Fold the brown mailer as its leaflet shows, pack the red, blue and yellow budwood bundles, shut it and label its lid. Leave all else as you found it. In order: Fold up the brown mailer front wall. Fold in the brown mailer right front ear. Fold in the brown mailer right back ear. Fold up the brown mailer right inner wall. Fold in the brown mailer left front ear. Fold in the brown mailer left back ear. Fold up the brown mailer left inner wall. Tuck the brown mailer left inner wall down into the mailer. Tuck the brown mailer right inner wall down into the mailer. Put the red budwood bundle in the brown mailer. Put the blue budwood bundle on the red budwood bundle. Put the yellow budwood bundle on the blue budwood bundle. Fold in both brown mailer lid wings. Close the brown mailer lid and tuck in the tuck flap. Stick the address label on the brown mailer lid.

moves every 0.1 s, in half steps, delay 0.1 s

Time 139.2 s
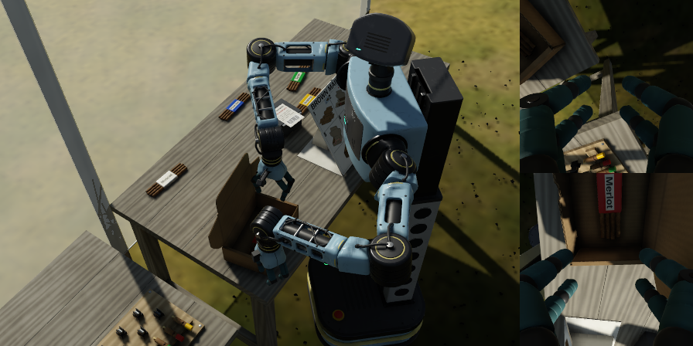C548 R496830538499600499410500544066t519459631i519541631m481541631r481459631e489761613 L490828453500600500546500411030t519523631i519477631m481477631r481523631e558762418

R535454621502504497500
R519470629e547482625
R498488633
R481504632503504500500
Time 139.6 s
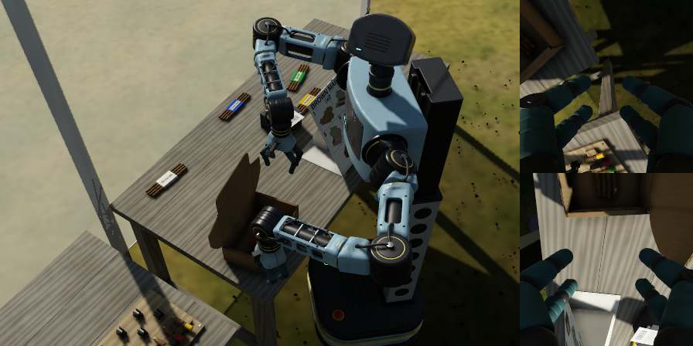C548 R500824556499600499411500546066t519459631i519541631m481541631r481459631e497757635 L490828453500600500546500411030t519523631i519477631m481477631r481523631e558763418

R468520629
R457528626503504500500
R453532626
R451534624501502498500
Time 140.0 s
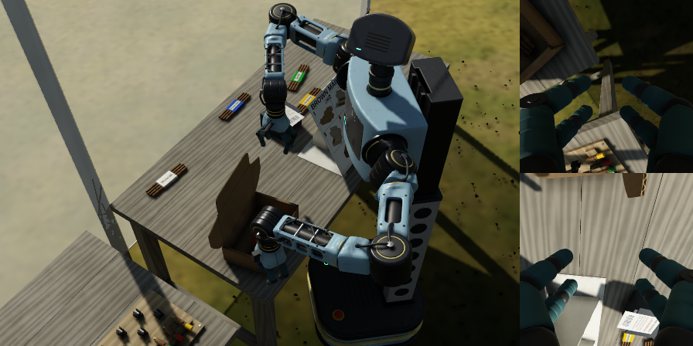C548 R494827578500600499412500547066t519459631i519541631m481541631r481459631e512762655 L490828453500600500546500411030t519523631i519477631m481477631r481523631e558763418

R451534624
R451534624502504501500
R453534626
R450534626502504501500
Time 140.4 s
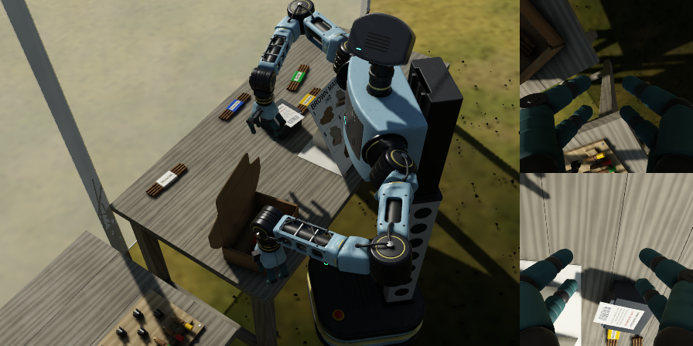C548 R485833602500600499413501549066t519459631i519541631m481541631r481459631e527766665 L490828453500600500546500411030t519523631i519477631m481477631r481523631e558763418

R450534626
R450534626503504500500
R451534624
R451534624
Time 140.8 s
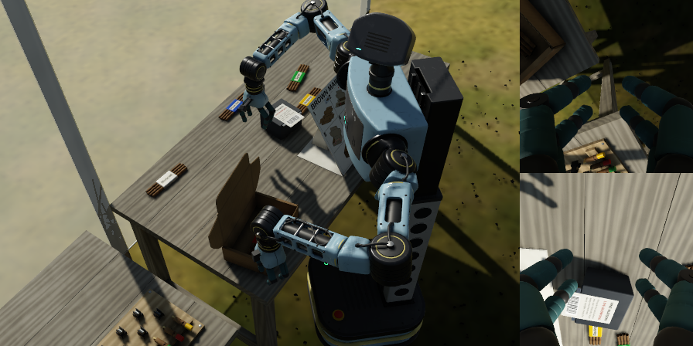C548 R477838621501600499414501550066t519459631i519541631m481541631r481459631e536768669 L490828453500600500546500411030t519523631i519477631m481477631r481523631e558762418

R451534624502502501500
R451534624502504501500
R452534627
R450534626503504502500e478498496
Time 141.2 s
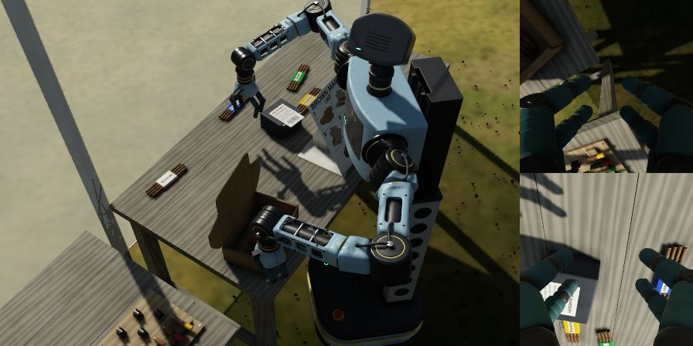C548 R468845644501600499415501552066t519459631i519541631m481541631r481459631e537769669 L490828453500600500546500411030t519523631i519477631m481477631r481523631e558762418

R451534624e467498490
R451532624e460500486
R451532624503502502500e449502481
R453530618
